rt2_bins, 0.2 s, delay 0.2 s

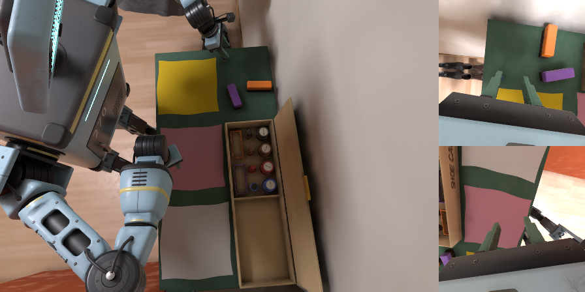R 292 -115 157, 6 -7 -100, -74 -67 0, 50. L 365 401 113, 45 8 -89, 19 -98 1, 42. Base. Camera 491 -236 1039, -6 26 -96, 97 23 0

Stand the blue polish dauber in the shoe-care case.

0 128 128 128 128 128 128 139 126 132 122 128 128 128 159 128 128 128
